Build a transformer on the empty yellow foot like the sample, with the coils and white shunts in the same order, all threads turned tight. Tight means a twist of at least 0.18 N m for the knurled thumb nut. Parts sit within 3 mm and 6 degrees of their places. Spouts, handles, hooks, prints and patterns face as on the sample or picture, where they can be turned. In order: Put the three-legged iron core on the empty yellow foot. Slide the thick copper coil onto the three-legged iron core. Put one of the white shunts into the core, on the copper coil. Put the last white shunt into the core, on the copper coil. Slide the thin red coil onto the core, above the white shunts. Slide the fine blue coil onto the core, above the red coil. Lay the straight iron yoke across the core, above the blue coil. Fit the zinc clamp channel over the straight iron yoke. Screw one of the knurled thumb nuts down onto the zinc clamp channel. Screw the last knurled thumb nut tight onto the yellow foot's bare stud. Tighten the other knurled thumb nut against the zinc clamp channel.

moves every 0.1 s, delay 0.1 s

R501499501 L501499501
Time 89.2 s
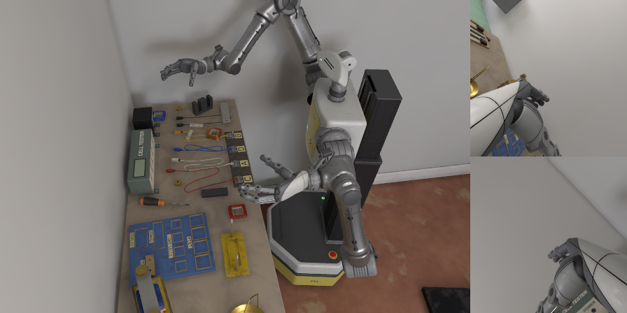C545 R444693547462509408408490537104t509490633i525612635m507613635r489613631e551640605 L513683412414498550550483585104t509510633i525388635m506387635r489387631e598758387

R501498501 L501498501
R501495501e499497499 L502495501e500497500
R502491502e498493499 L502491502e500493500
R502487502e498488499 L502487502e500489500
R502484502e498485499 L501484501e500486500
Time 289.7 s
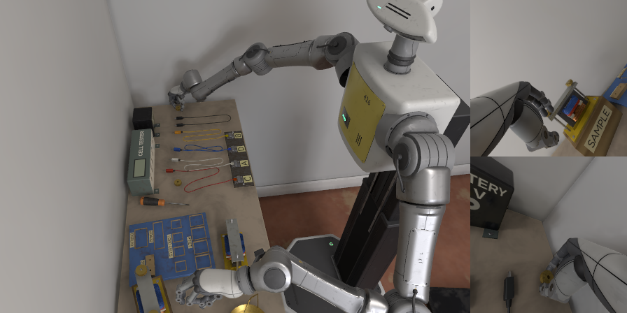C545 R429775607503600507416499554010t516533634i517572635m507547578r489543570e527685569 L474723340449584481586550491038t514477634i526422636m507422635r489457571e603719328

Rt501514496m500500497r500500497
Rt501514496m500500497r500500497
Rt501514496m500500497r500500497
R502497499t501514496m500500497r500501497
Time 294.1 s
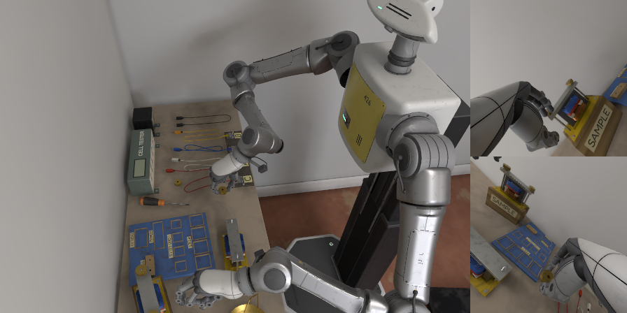C545 R493736434497600506405499468010t516533634i517572635m507548568r489546560e505686525 L474724340449584481586550491038t514477634i526422636m507422635r489457571e603719328

R515509464500494500500t501513496
R509513479499496500500t501513496
R505511492t501513496
R502506499t501513496
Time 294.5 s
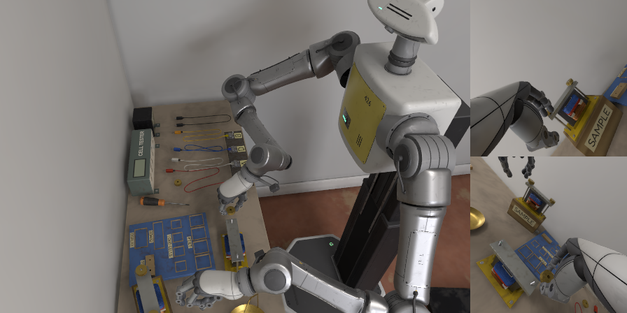C545 R498740420497600506408499462010t516533634i517572635m507548568r489546560e506689515 L474724340449584481586550491038t514477634i526422636m507422635r489457571e603719328

R501503501t501513496
Rt501513496
R501501501t501513496i502486496
Rt501513496
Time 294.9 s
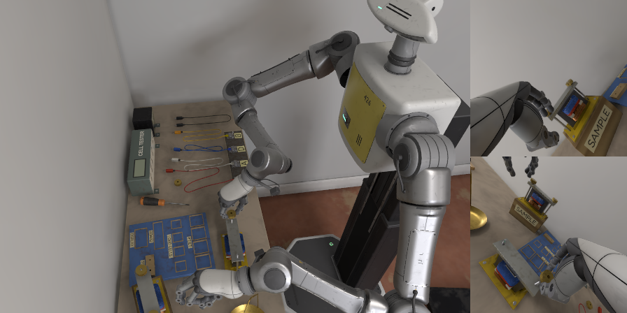C545 R498742420497600506408499462010t516533634i517572635m507548568r489546560e506690515 L474723340449584481586550491038t514477634i526422636m507422635r489457571e603719328

Rt501513496
Rt501513496
Rt501513496
Rt501513496
Rt501513496
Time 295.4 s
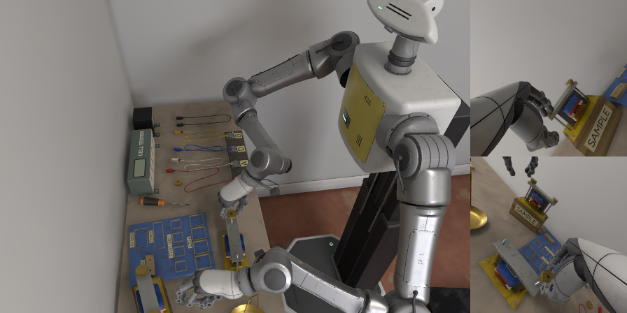C545 R498742420497600505408499462010t516533634i517572635m507548568r489546560e506690515 L474723340449584481586550491038t514477634i526422636m507422635r489457571e603719328

Rt501513497
Rt501513497
Rt501513496
Rt501514496
Rt501514496
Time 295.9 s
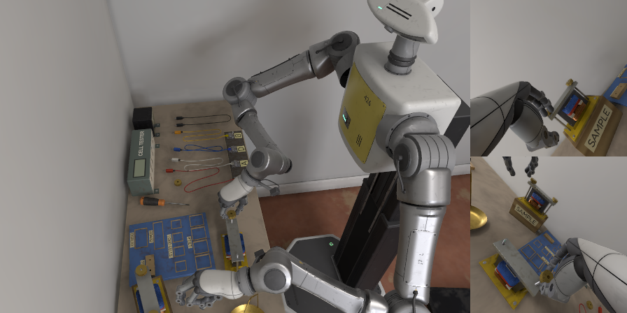C545 R498742420497600505408499462010t516533634i517571635m507548568r489546560e506690515 L474723340449584481586550491038t514477634i526422636m507422635r489457571e603719328

R501500502t501513496
R500500504t501513496
Rt501513496
R501499502t501514496
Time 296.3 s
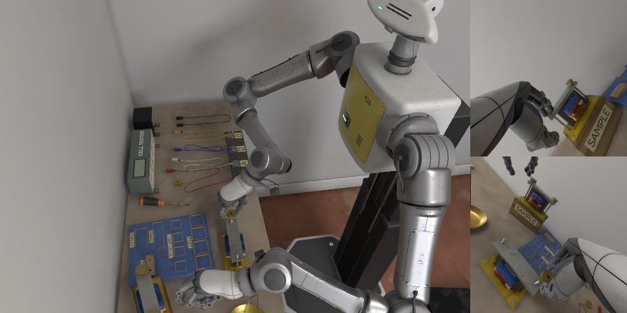C545 R497742421497600506408499462010t516533634i517571635m507548568r489546560e506690516 L474723340449584481586550491038t514477634i526422636m507422635r489457571e603719328

Rt501514496
Rt501513496
R501499501501500501500t501513496
R502500500502500501500t501513496
R503501499503500501500t501514496
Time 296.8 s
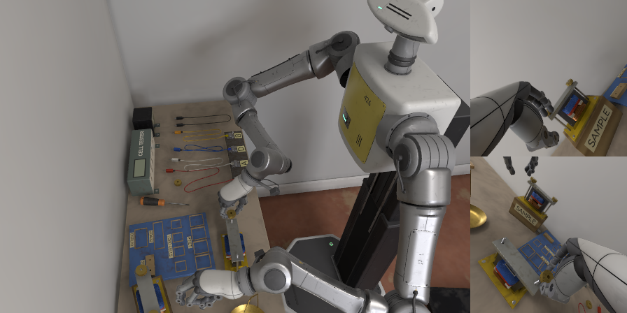C545 R498742420496600507408499462010t516533634i517571635m507548568r489546560e506690515 L474723340449584481586550491038t514477634i526422636m507422635r489457571e603719328

Rt501514496
R501501501t501513496
Rt501513496i501487496
R501502502t501513496
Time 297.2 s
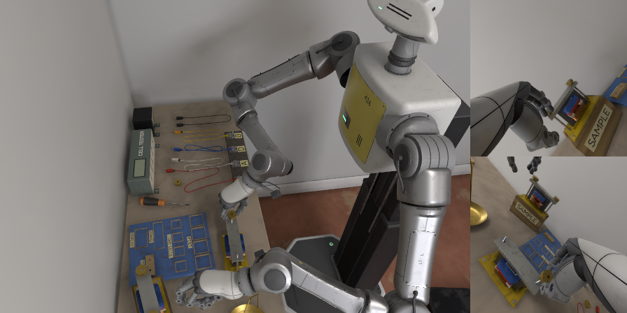C545 R498743420495600509408499462010t516533634i517571635m507548568r489546560e506690513 L474723340449584481586550491038t514477634i526422636m507422635r489457571e603719328

R501503501t501513497
R501504501t502514497
R501505501
R501505501t502514496i502487497
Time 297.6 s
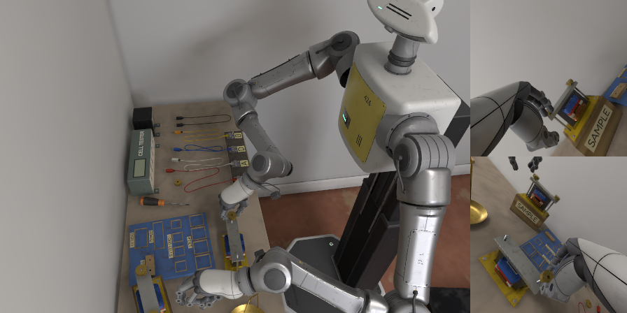C545 R498745420495600509408499462011t516533634i516571635m507548568r489546560e507691513 L474723340449584481586550491038t514477634i526422636m507422635r489457571e603719328

R501505501
R501505501
R501505501t501513496e500500499
R501505501t501513496i502486496e499499499
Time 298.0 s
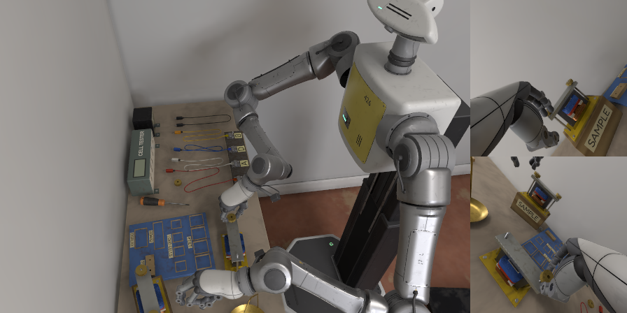C545 R498748420495600509408499462010t516534634i517572635m507548568r489546560e507692513 L474723340449584481586550491038t514477634i526422636m507422635r489457571e603719328

R501504501t501513496
R501504501t501513496
R501504501t501513496
R501503502t501513496
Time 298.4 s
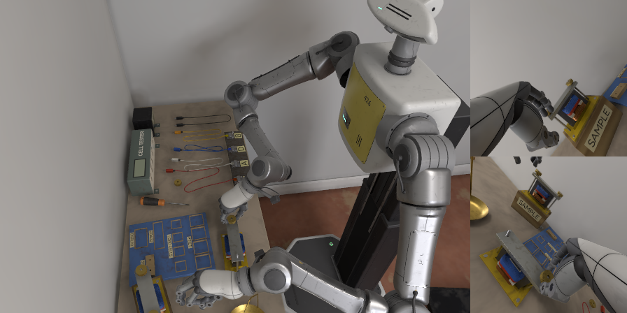C545 R498750420495600509408499462010t516533634i517571635m507548568r489546560e508693513 L474723340449584481586550491038t514477634i526422636m507422635r489457571e603719328

Rt501513496
Rt501513496
R501501501t501513496
R501499501t501513496
Rt501513497
Rt501513497
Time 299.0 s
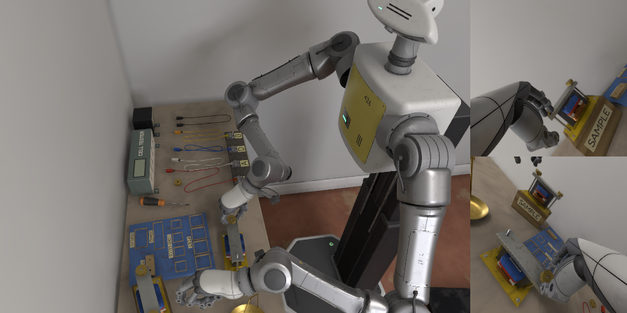C545 R498750420495600509408499462010t516533634i517571635m507548568r489546560e508693513 L474723340449584481586550491038t514477634i526422636m507422635r489457571e603719328

Rt501513496
R501499501t501514496
Rt501514496
Rt501513496
Rt501513496
Rt501513496
Rt501508498i501493498
Rt500501500i500499500
Rt500499500i500501500
hold
Rt500499500i500501500
Rt500499500
Rt499498500i500502500
hold
Rt499497500m500499502r500499502
Rt500497500m500499506r500499506
R502499503497500500500m500498508r500497507
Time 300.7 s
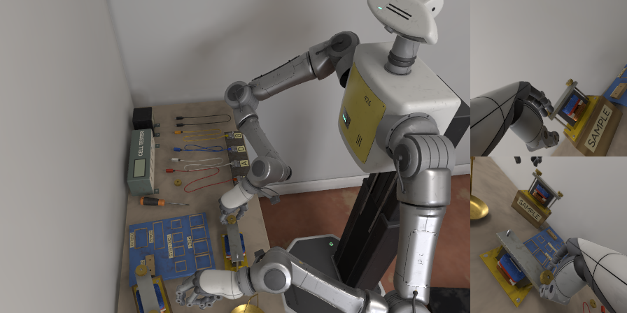C545 R498750420495600509408499462017t515528634i516575635m507548569r489546561e508693513 L474723340449584481586550491038t514477634i526422636m507422635r489457571e603719328

R503499506492500500500t500498500m500499508r500498507
R504499512490500500500m500500506r500499505
R505500519
R509500521r500500502
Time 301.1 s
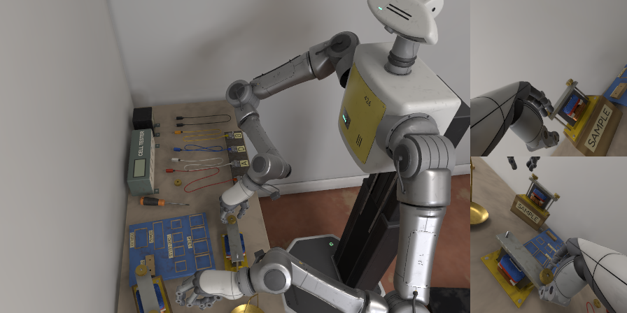C545 R499750422495600499408495462020t515526634i516578636m507546579r489543570e510695522 L474723340449584481586550491038t514477634i526422636m507422635r489457571e603719328

R517500516i500495500e504503512
R522499505e503505501
R522499493500500500500i500494500e502507489
R516500484i501494499e501506481
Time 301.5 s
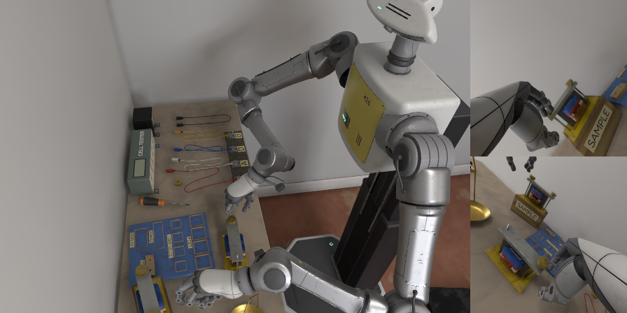C545 R505750428495600498408495462019t515526634i515576636m507546579r489543571e512698524 L474723340449584481586550491038t514477634i526422636m507422635r489457571e603719328

R504500478e498502478
R492500480i501501500e496497482
R482500488i500504501
R478499500i499507502
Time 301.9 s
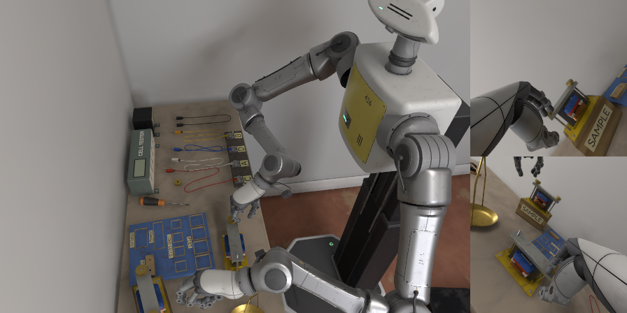C545 R506750419495600498408495462015t515526634i517568634m507546579r489543571e511697517 L474723340449584481586550491038t514477634i526422636m507422635r489457571e603719328

R480499513i498508502
R487499523i497510501
R499501529i498503500
R513500522i499499499e503501516
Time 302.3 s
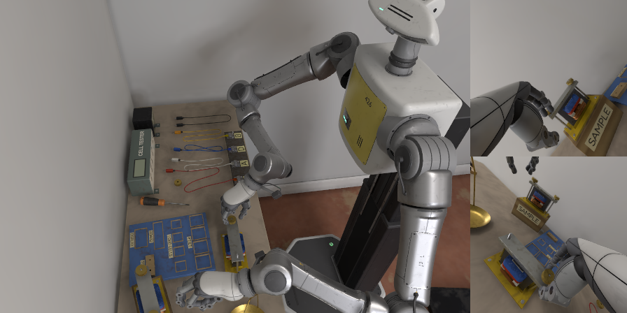C545 R499750423496600498408495462021t515526634i516580636m507547579r489543571e511696524 L473724340449584481586550491038t514477634i526422636m507422635r489457571e603719328

R522499510i500497499e503503504
R523499497i500496499e503506492
R518500485e502508483
R507500479i501497500e499504478
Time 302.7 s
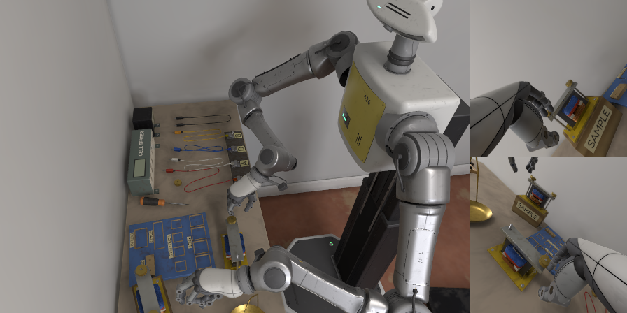C545 R507750427495600498408495462019t514526634i516576635m507546579r489543571e512698522 L474723340449584481586550491038t514477634i526422636m507422635r489457571e603719328

R494500479e496499480
R484500486i500503501e495495488
R478499496i499506502e495492499
R478499509i499508502e496491510
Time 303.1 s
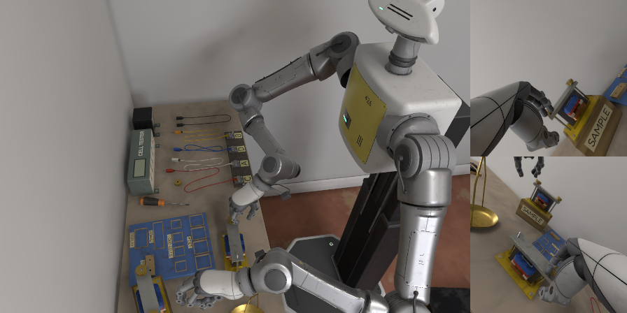C545 R504750418496600499408495462016t514526634i518569634m507546579r489543571e510697517 L474724340449584481586550491038t514477634i526422636m507422635r489457571e603719328

R483499520i498511502e498493519
R494500527i498505500e500496523
R509500524i498499500
R519499514i499497499
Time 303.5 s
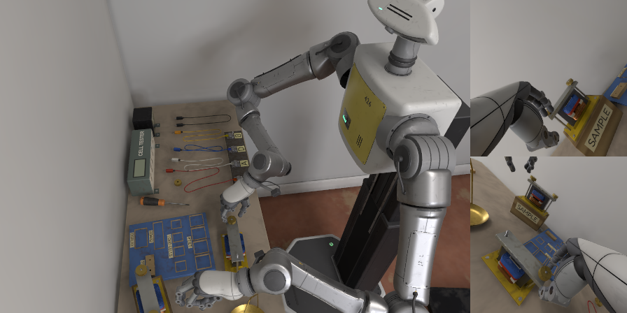C545 R500750426496600498408495462022t515526634i516581636m507547579r489543571e511696525 L473723340449584481586550491038t514477634i526422636m507422635r489457571e603719328

R523499500i499496499
R519499489i500496499
R511499481i501496500
R499500478i501499500e496499478
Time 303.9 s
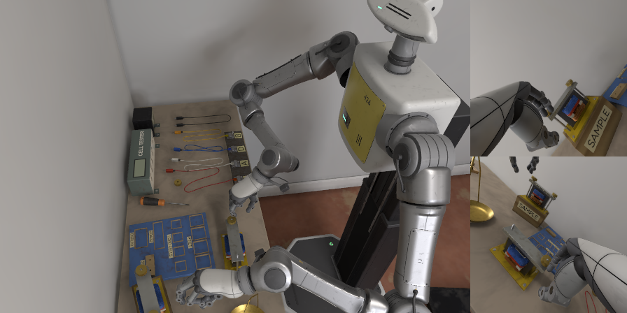C545 R508750425495600498408495462018t514526634i516574635m507546579r489543571e512699521 L474723340449584481586550491038t514477634i526422636m507422635r489457571e603719328

R487500482e494493484
R479500492i500504501e494492495
R477499505i499507501e495491507
R479499511i498509502
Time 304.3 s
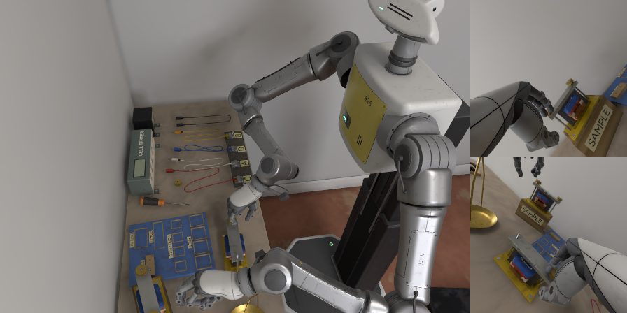C545 R503750418496600498408496461015t514526634i518569634m507547579r489543571e510697517 L474724339449584481586550492038t514477634i526422636m507422635r489457571e603719328

R482499511i497509501
R491499505i498502500
R498499500i499499500
Ri500497500m500500501
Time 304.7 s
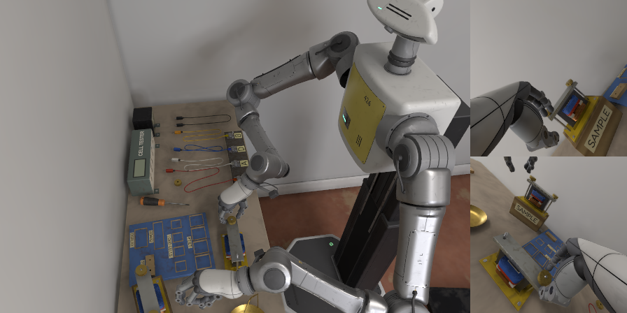C545 R497750421496600498408495462020t515526634i516578636m507547579r489543571e510695520 L473723341449584481586550491038t514477634i526422636m507422635r489457571e603719328

hold
hold
hold
hold
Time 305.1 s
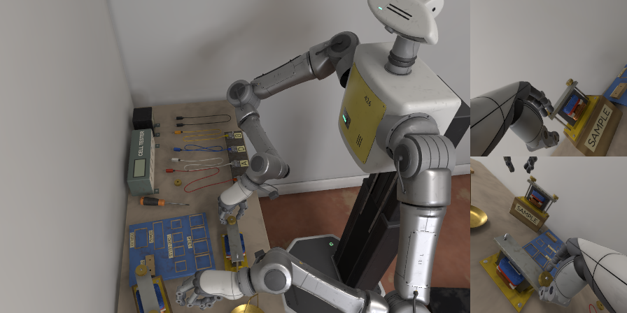C545 R497750420495600499408495462019t514526634i516576636m507546580r489543571e510695519 L474723340449584481586550491038t514477634i526422636m507422635r489457571e603719328

R500500503
hold
hold
hold
